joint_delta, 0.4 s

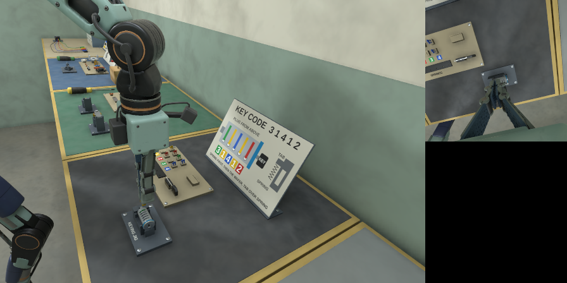R joints 21 49 11 78 -10 53 -37, 607 -142 90, 0 0 -100, 50 -87 0, 1. Torso joints 387. Camera 698 -536 437, 7 87 -49, 100 -3 9

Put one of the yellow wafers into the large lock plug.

R502510497498497491498499
